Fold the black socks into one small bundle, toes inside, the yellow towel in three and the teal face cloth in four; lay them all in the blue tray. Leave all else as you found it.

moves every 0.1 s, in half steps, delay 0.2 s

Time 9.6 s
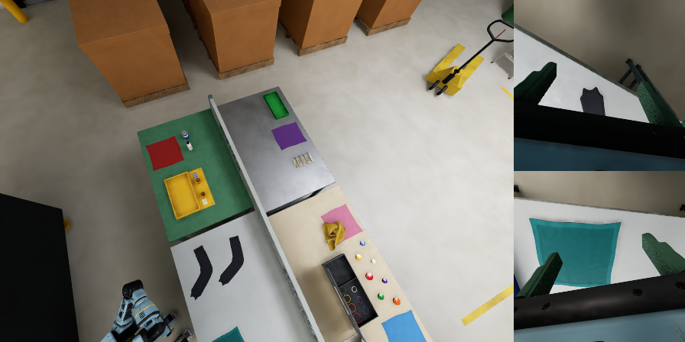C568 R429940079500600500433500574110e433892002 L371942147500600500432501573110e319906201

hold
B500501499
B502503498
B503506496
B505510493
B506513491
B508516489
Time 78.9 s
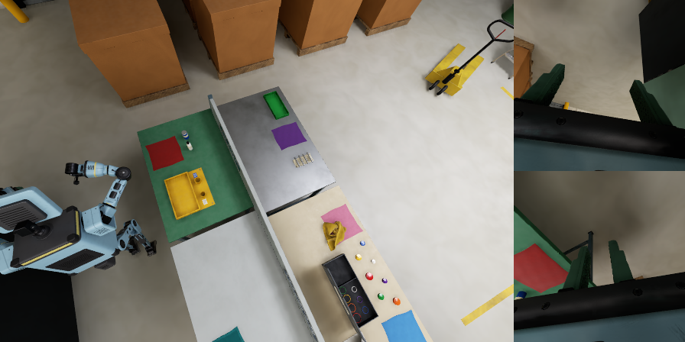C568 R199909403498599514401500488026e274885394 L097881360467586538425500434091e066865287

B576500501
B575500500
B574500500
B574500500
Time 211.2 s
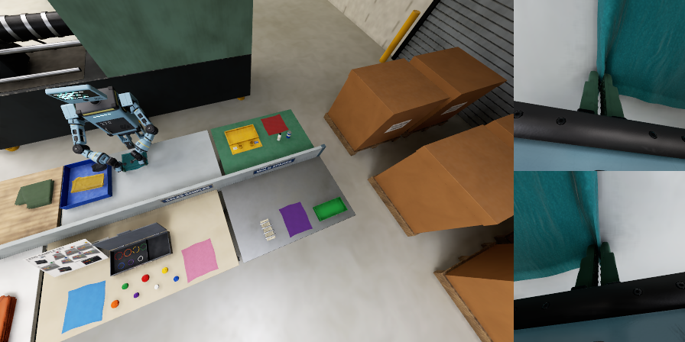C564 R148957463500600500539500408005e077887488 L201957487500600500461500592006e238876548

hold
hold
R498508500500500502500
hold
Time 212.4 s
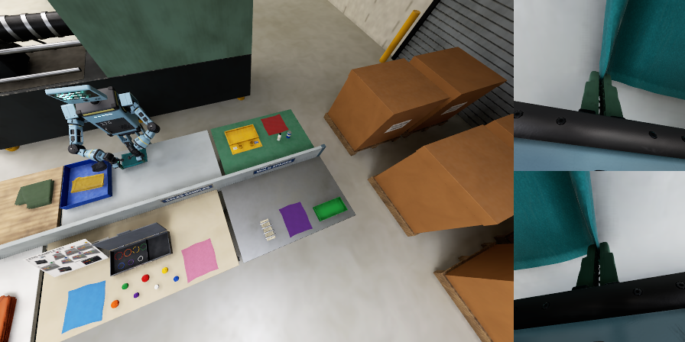C564 R146945469504600492539491408004e068884486 L199946492503600492461509592004e245870553

R463474582487500495500 L467474581488500494500
R462490585487500495500 L466490584488500494500e510504516
R462504585487500495500 L468504583488500492500
R463522582487502495500 L469522581486500493500
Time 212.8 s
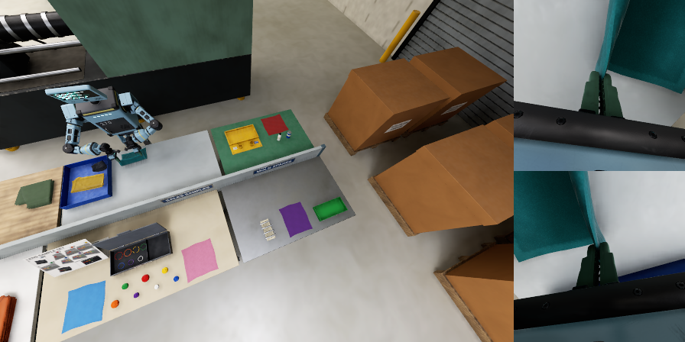C564 R139935485509598482539480410004e057883487 L192936508508598481462520590004e251868559

R466536577487502495500 L470536575486500493500
R472546564487500495500 L474546564486500493500
R477550550487500497500 L479552550488500494500
R483552535489500496500 L485554534488500494500
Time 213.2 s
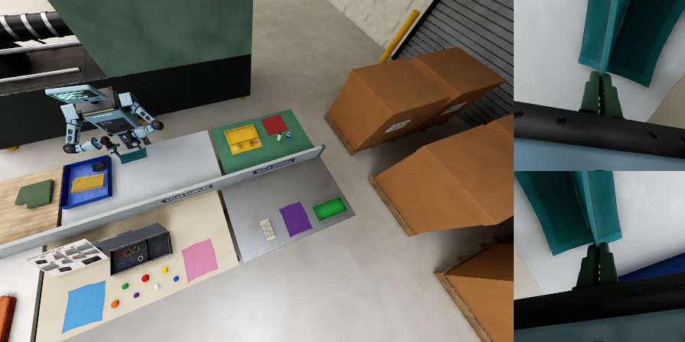C564 R131939503513595472537469412004e051889491 L184940526512595471463531588004e251874562

R490552521489500496500 L492550520490500494500
R494542510491500498500 L497542513493500495500
R497530507496500499524e504502501 L498530509495500497524
R498518502e507494494 L501516504
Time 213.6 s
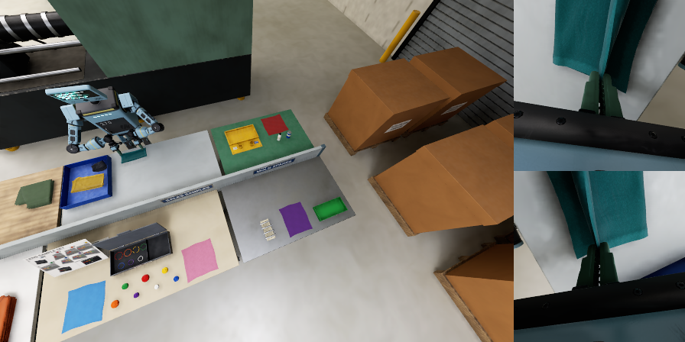C564 R127950512516592464536460416004e049897497 L180950534516592463464540584004e247884564

R500508498498500500500 L502506500
L500504500500500500500
hold
L500502500
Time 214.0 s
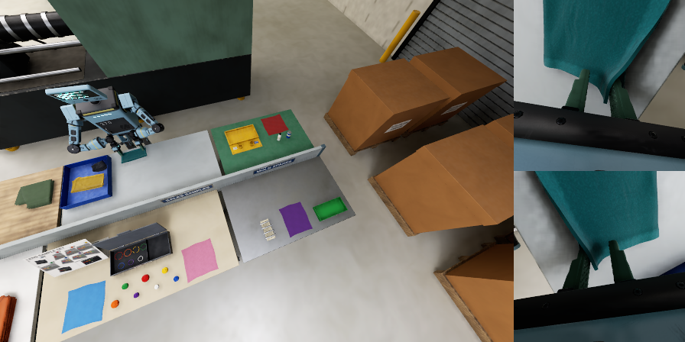C564 R126954513517591461535458416028e050897497 L180954535517591461465542583028e246887565

hold
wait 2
R497484505507500503500 L497488505507500503500
R494468512514500507500 L494470512514500507500
R494452518523502509500 L496452517523500509500e516464490
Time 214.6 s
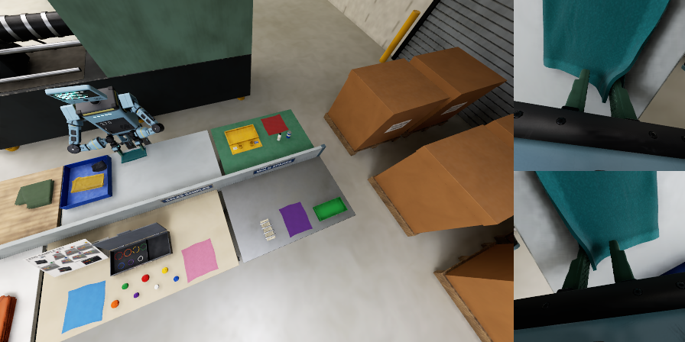C564 R126954513517591462536458416028e050897497 L180954536517591462465542584028e246887565

R495446524527506510505 L499442521527500510500e521454491
R508454517524522507500 L520446514523504509500e533448511
R525468509519542502504e543498490 L544456504518506506500
R538480504514556499500e557486481 L563464496513506505500
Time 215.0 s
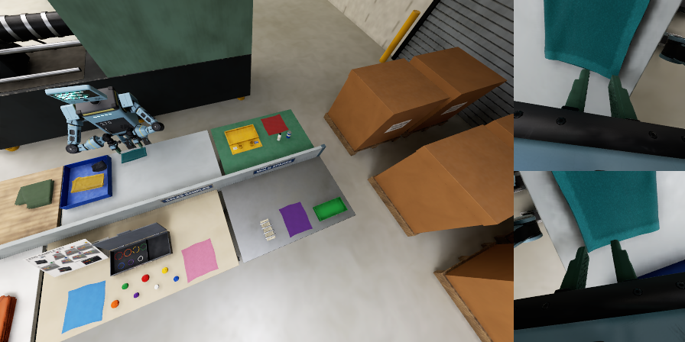C564 R125943516509597477534475409033e051894494 L180943539510597477463525589028e249880563

R545484498510562498504e562476476 L573466489509508504500
R547488498509564496500e560478482 L576470491509508502500
R547488498509564496503e553484488 L576470491509508502500
R547486498509566496500e551482490 L575468489509508502500
